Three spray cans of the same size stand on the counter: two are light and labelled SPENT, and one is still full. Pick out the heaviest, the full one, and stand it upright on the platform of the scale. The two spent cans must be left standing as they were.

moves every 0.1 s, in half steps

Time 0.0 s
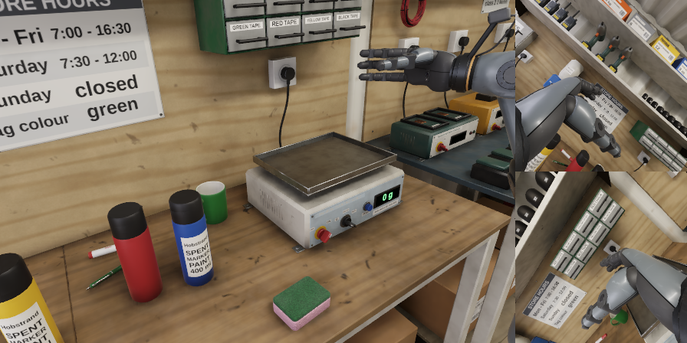C526 R551524416400498504503505600096t517487622i529606624m506607625r482607621e623605361 L442509290535495594589535469096t517513622i529394624m506393625r482393621e497593222

hold
R490506498503496503500
R474514496506490507500
R451524494512484509500
R429534490518478509500
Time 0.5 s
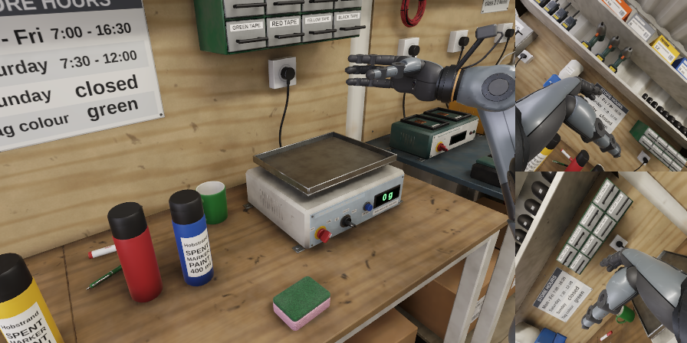C526 R544527415400493494495498600096t517487622i529606623m506607625r482607621e618610358 L442509290535495594589535469096t517513622i529394624m506393625r482393621e497593222

R415538487521474506500
R411534487523474500500
R409530486524476494500
R411526487523478490500e461504528
R413522488525480484500
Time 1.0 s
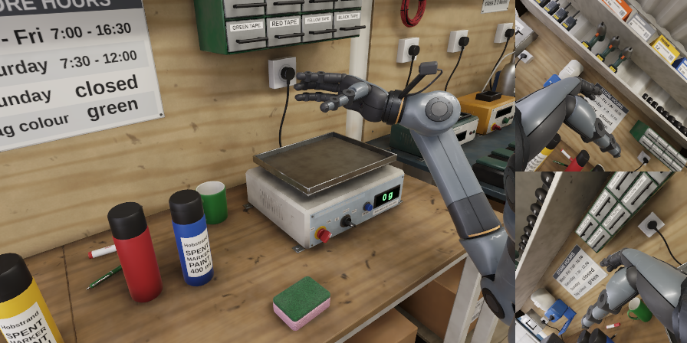C526 R520536410404499471472477593096t517487622i529606623m506607625r482607621e604616358 L442509290535495594589535469096t517513622i529394624m506393625r482393621e497593221

R415520487525482480500
R417516487524484477500
R421512487522486476500
R423512488521486474500
R423512488521488474500e475462570
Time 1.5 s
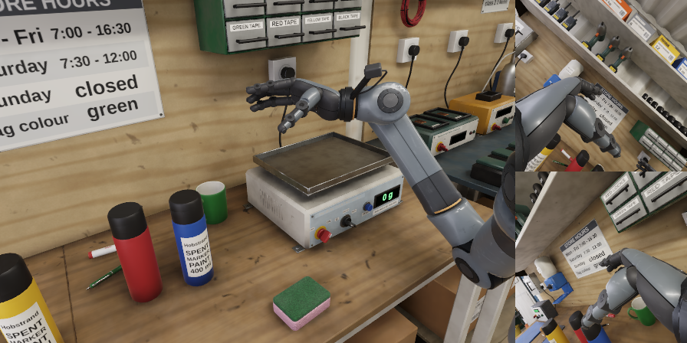C526 R499540406412527460452466581096t517487622i529606623m506607625r482607621e599609375 L442509290535495594589535469096t517513622i529394624m506393625r482393621e497593222

R425510488521488474500e469458569
R426508486520490471500e466450571
R426508486518490470500
R428508487516490470500
R428508487516490470500
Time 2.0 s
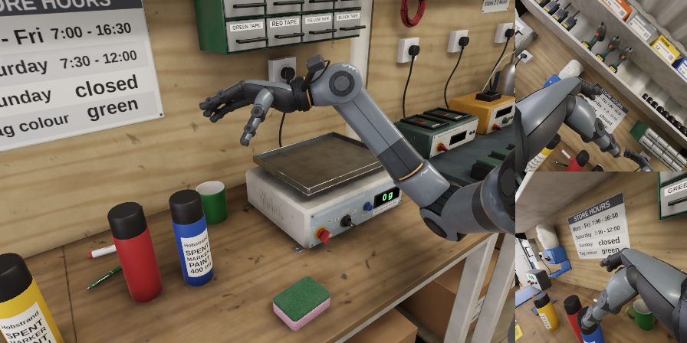C526 R479544402428555459436468569096t517487622i529606623m506607625r482607621e589595393 L442509290535495594589535469096t517513622i529394624m506393625r482393621e497593222

R428508487516492470500
R426510486515492467500
R426510486513492466500e434426539
R425512484510492468500e425430527
R425514484510492468500e423434517
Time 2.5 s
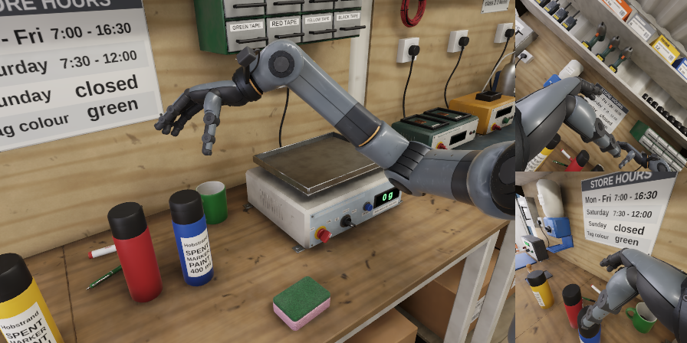C526 R460548398452579462422481560096t517487622i529606623m506607625r482607621e573576405 L442509290535495594589535469096t517513622i529394624m506393625r482393621e497593222

R425518484509494467500e414436507
R424524481507494466500e406448494
R427530478504496472500
R436538477501502481500
R455540483500504489500
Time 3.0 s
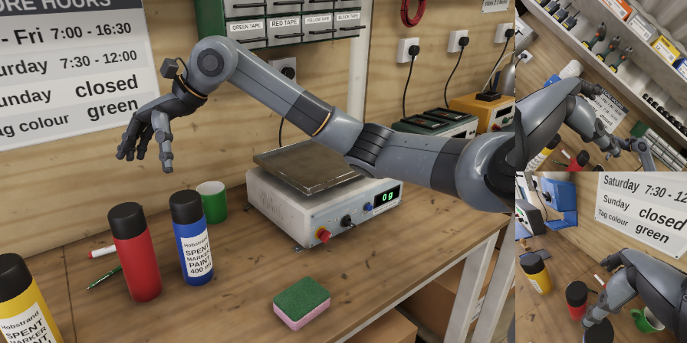C526 R442557392474590464418499557096t517487622i529606623m506607625r482607621e551564403 L442510290535495594589535469096t517513622i529394624m506393625r482393621e497593222

R475534486
R488522491498502499500
R497510497
R500502500500500500500
hold
hold
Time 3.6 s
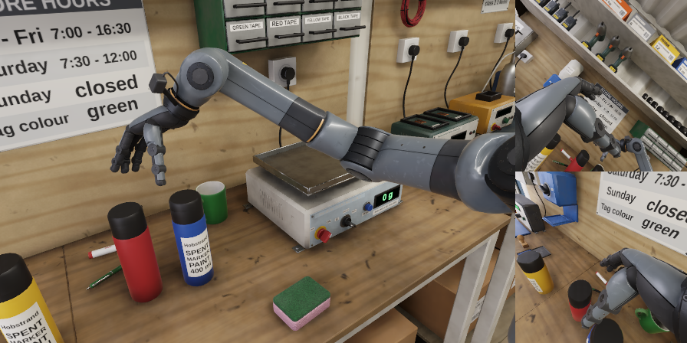C526 R440561391475590464418500557096t517487622i529606623m506607625r482607621e548565401 L442509290535495594589535469096t517513622i529394624m506393625r482393621e497593222

R497514492
R488538482
R480562475
R477572472e497536486
R479570471e495536485
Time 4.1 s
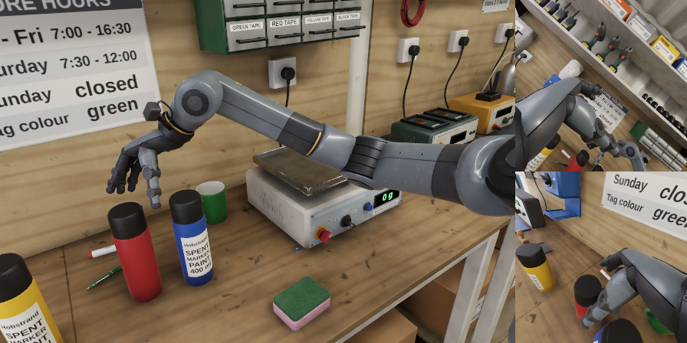C526 R436572387475590464418500557096t517487622i529606623m506607625r482607621e548570400 L442509290535495594589535469096t517513622i529394624m506393625r482393621e497593222

R482560474
R488544482
R494530489
R496516494
hold
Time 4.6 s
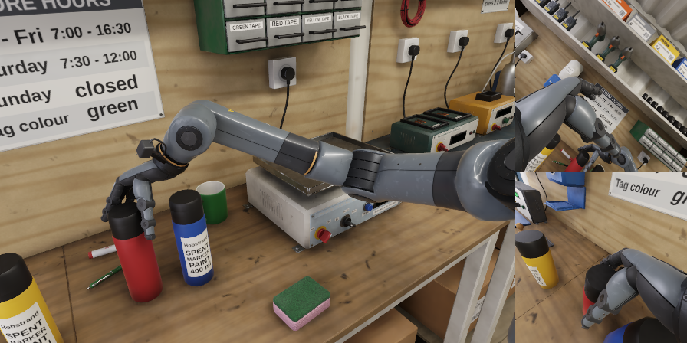C526 R432583382475590464418500557096t517487622i529606623m506607625r482607621e547575398 L442509290535495594589535469096t517513622i529394624m506393625r482393621e497593221

hold
R501500498
hold
Rt500503501i500497501m500497500r500497500
Rt500508502i500496501m500491500r501491500
Rt500511502i500501500m500488500r501488500
Rt500511501m500488500r501489500
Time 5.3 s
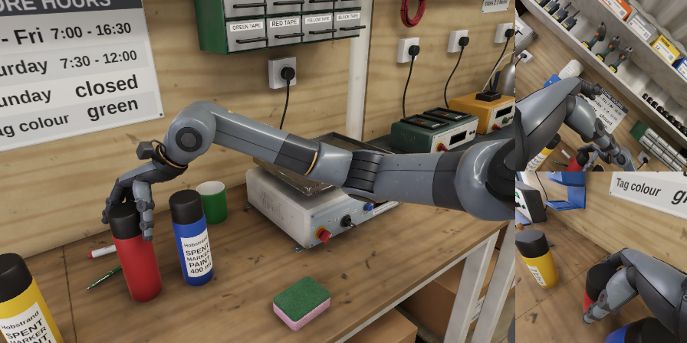C526 R432583382475590464418500557090t517495624i529603624m506598625r483598621e547575397 L442510290535495594589535469096t517513622i529394624m506393625r482393621e497593222

Rt500511500m500488500r501488500
Rt500509499m500488500r501488500
Rt500509499m500488500r501488500
Rt500511500m500502500r501488500
Rt500506500i499492502m500499499r499506500
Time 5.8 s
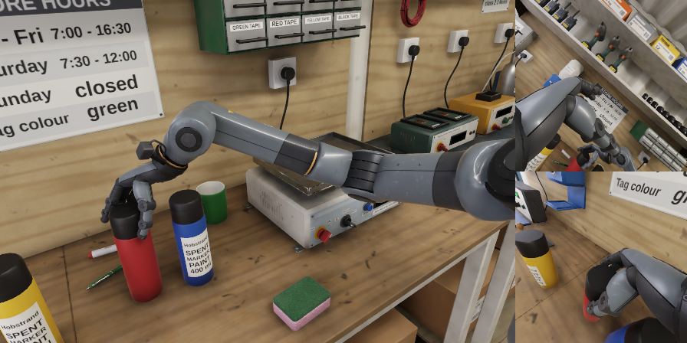C526 R432583382475590464418500557072t517508623i529606623m506587625r485579621e547575397 L442510290535495594589535469096t517513622i529394624m506393625r482393621e497593222

Rt501516499i499486504m500494499
Rt501524497i499482504m500488499
Rt501526496i499485502m500487498
R500496500t502528495i499487501m500487498r500496500
R500488500t502529495i500493500r500496500
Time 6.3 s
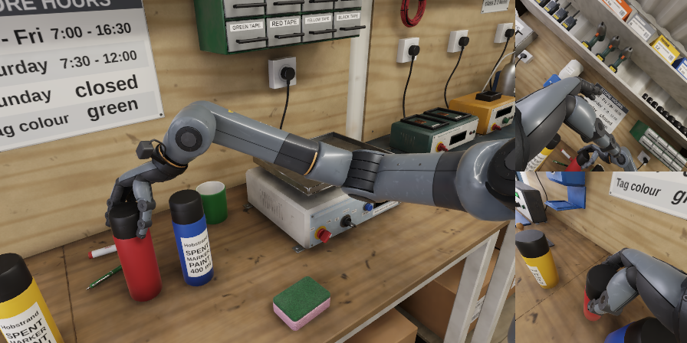C526 R432583382475590464418500557062t516511624i528591627m506587625r484588621e547575397 L442509290535495594589535469096t517513622i529394624m506393625r482393621e497593222

R500474500i500497500m500486498r500496500
R500454500i500498500m500485498r500501500
R502442501
R502434501
R502442501e484480498
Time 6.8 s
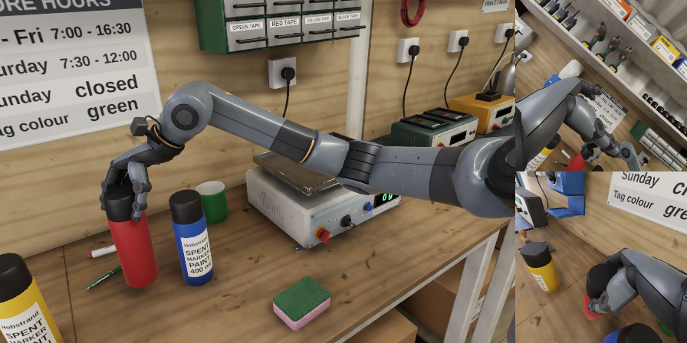C526 R432574382475590464418500557061t516512624i527590626m506588625r484586621e545569398 L442510290535495594589535469096t517513622i529394624m506393625r482393621e497593222

R501466498
R501488498
hold
hold
hold
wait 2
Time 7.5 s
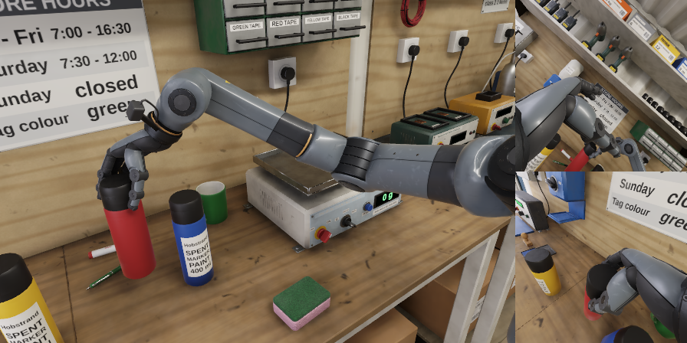C526 R432568382475590464418500557061t516512624i527590626m506589625r484586621e543568398 L442510290535495594589535469096t517513622i529394624m506393625r482393621e497593222

R503496499
Rt503526496i501497501r500499500
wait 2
R500492500
R500470500i501496500r500501500
R503442499t504527495i501496500
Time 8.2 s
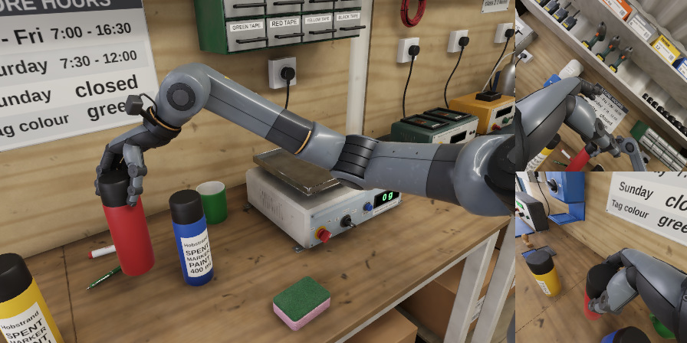C526 R432565382475590464418500557061t516512624i527590626m506589625r484586621e543567398 L442510290535495594589535469096t517513622i529394624m506393625r482393621e497593222

R506412496502502501500
R508396495502504501500
R511388494500510500500e471444493
R516388491500512500500t502526496i501497501m499483498r500499500e475444492
R526390489500510500500i501497501e479444492
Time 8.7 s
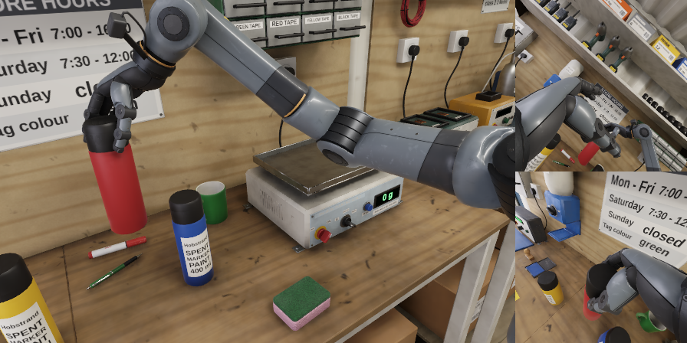C526 R435538381472590466422500563061t518513624i528591626m506589625r484586621e536554397 L442510290535495594589535469096t517513622i529394624m506393625r482393621e497593222

R535396492500508500500i501496501
R550404492t501526495i501496501m499484498r500501500
R567416494i501496501
R585436503502502501500i501495501
R597458514500506500500i501495500r500499500e564482535
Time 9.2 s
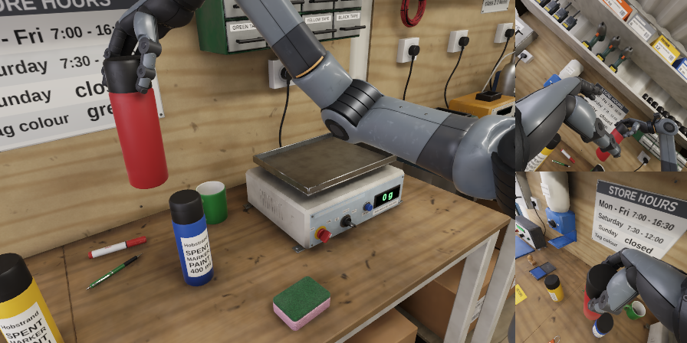C526 R452517380471590467425499566062t516512624i528592627m506588625r484586621e539542399 L442510290535495594589535469096t517513622i529394624m506393625r482393621e498592222

R604482525500512500500i501495500e596478546
R604500536500516500500t503526495i501496500e618476545
R601512543498518499500i501497501m499483497r500501500e621486536
R599518549498520499500i501497501m499483497e619496525
R594524551501522498500i501497501m499483497e615502514
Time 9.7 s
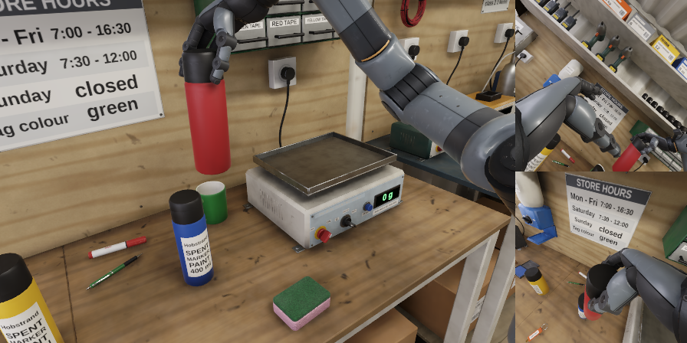C526 R479519391465589472437499577061t517512624i528592626m506589625r484586621e568539409 L442509290535495594589535469096t517513622i529394624m506393625r482393621e497593222

R589526554501524498500i501496501m499484498r500499500e596518507
R586528559501526498500i501495501m499484498e569540503
R584528565501528498500i501495501m499484498e562548500
R583528568501528498500i501495501m499484498r500501500e563540497
R582528570501528498500i501495501m499484498e568534492 Le500502500
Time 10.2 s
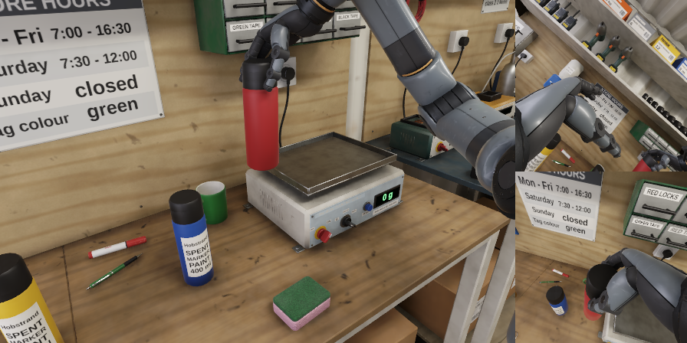C526 R498526406460589480455499589062t517512624i528593627m506588625r484585621e588549410 L442510290535495594589535469096t517513622i529394624m506393625r482393621e497593221

R579526573501530498500i501494501m499484498e571528489
R578526575501530498500i501494501m499484498r500499500e566520485
R576524576501530498500i502494501m499484498e567520483
R572524579501532498500i502495501m499484498e563516481
R570522581501534498500i502495501m499485498r500501500e550512483
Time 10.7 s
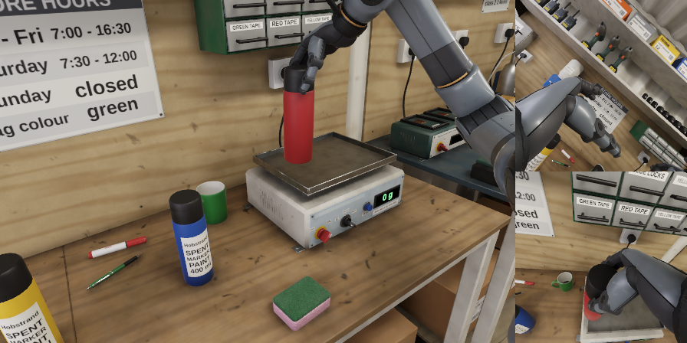C526 R519534429456589493484500599062t517512624i528593627m506588625r484585621e605555406 L442510290535495594589535469096t517513622i529394624m506393625r482393621e497593222

R568520580501534498500i502495501m499485498e538516485
R566520579501536498500i502494501m499485498e541508484
R565520581501538498500i502494501m499485498r500499500e541498484
R558516576501534498500i502494501m499485498e526498489
R551516569501530498500i502495501m499485498e518504492
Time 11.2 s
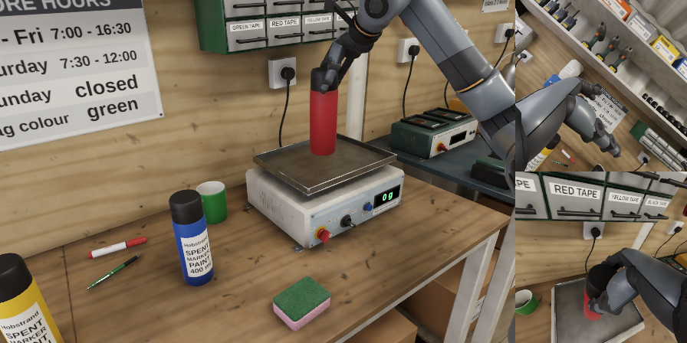C526 R535539450456590506515501599062t517512624i528593627m506588625r484585621e615557402 L442509290535495594589535469096t517513622i529394624m506393625r482393621e497593222

R536522552502522501500i502495501m499485498r500501500
R523530535502512501500i502494501m499485498
R511534515i502494501m499485498
R505534504501502498500i502494501m499485498r500499500
R503526499i502495501m499485498r500498500
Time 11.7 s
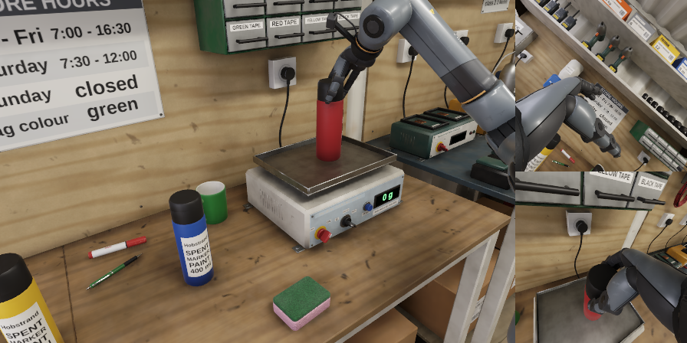C526 R539548457457590510523500597062t517512624i528593627m506588625r484586621e618561400 L442509290535495594589535469096t517513622i529394624m506393625r482393621e497593221

R501516496i502495501m499485498
Ri502495501m499485498r500501500
R501500498i502494501m499485498r500502500
Ri502494501m499485498
Ri502494501m499485498r500499500
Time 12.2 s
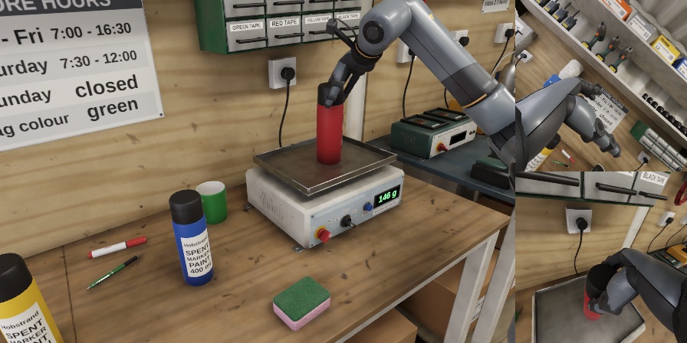C526 R539549457457590510523500597063t517512624i528593627m506588625r484586621e619562399 L442509290535495594589535469096t517513622i529394624m506393625r482393621e497593221

R501500498t502520497i502496500m499488498
R501498498t500507500i501499500m500496500r500499500
Rt500499500i500501500m500501500r500501500
Rt500499500i500500501m500501500r500503500
R500498500t500499500i500502500m500502500r500504500
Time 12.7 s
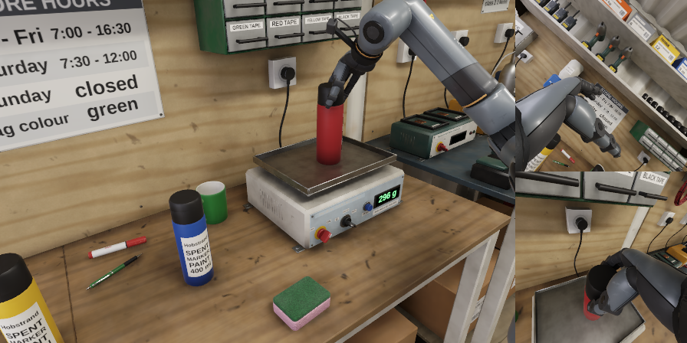C526 R539549457457590510523500597067t516509624i528595627m506590625r484587621e619562399 L442509290535495594589535469096t517513622i529394624m506393625r482393621e497593221

Rt500499500i500502500m500502500r500504500
Rt501495500i501505499m500505500r499506500
Rt501483499i501508498m500510500r499511500
R501496498t501479497i501509497m500514499r499515500
R506484496i501508497m500511499r499510500
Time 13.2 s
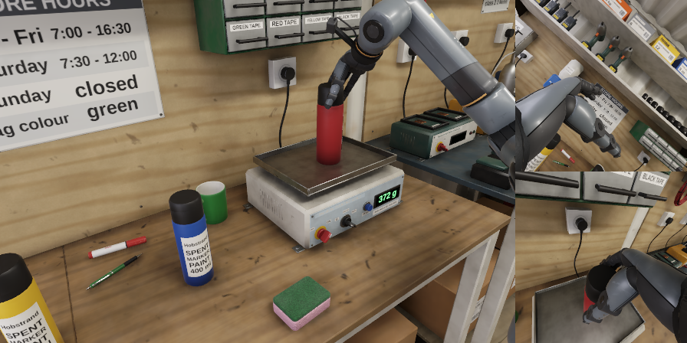C526 R540549457457590510523500597096t517490622i529605624m506603625r482603622e619562400 L442509290535495594589535469096t517513622i529394624m506393625r482393621e497593221

R515468495t500494499i501506498r499507499
R526446493i501505498
R535428492i500502499r500502500e500466504
R540414490i500498501e515446499
R541410488i500497501e513438499
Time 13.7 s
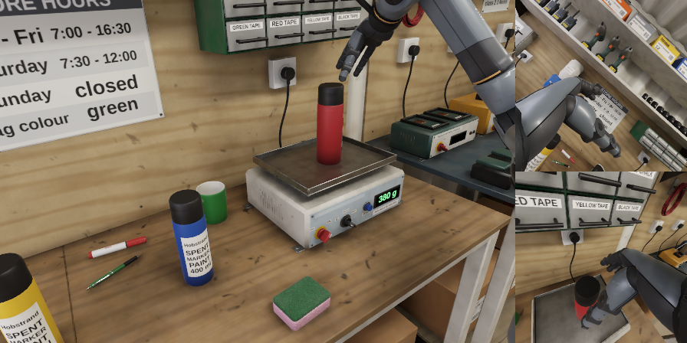C526 R548532455457590510523500597096t517487622i529608623m506607624r482607621e620554400 L442510290535495594589535469096t517513622i529394624m506393625r482393621e497593222

R534422490e501452503
R524440492
R514470497
hold
hold
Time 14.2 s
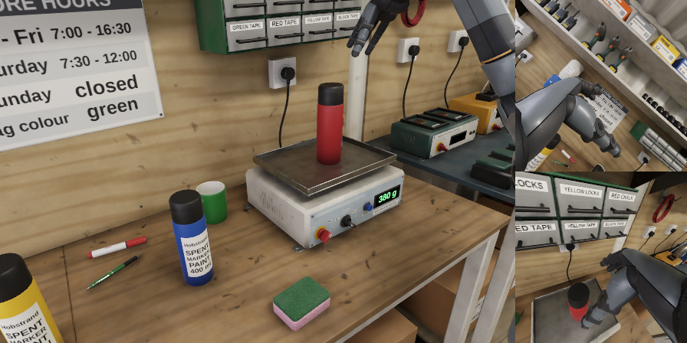C526 R553521453457590510523500597096t517487622i529607623m506607624r482607621e620547401 L442510290535495594589535469096t517513622i529394624m506393625r482393621e497593221

hold
hold
hold
hold
hold
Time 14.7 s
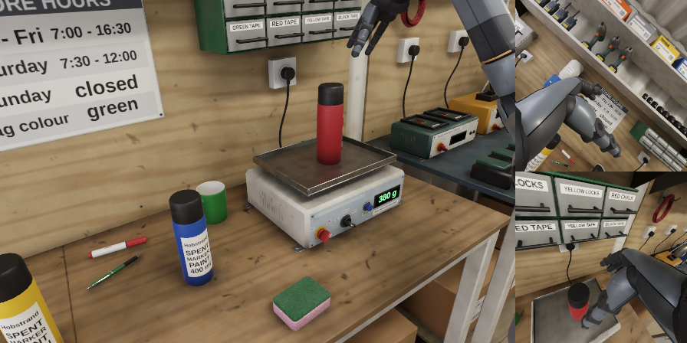C526 R553521453457590510523500597096t517487622i529607623m506607624r482607621e620547401 L442509290535495594589535469096t517513622i529394624m506393625r482393621e497593221

hold
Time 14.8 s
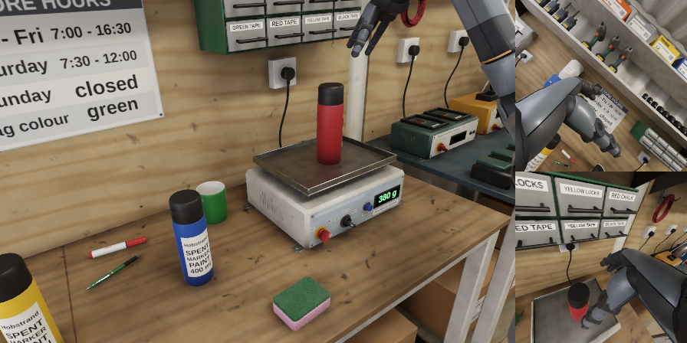C526 R553521453457590510523500597096t517487622i529607623m506607624r482607621e620547401 L442509290535495594589535469096t517513622i529394624m506393625r482393621e497593221

hold
hold
hold
hold
hold
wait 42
done
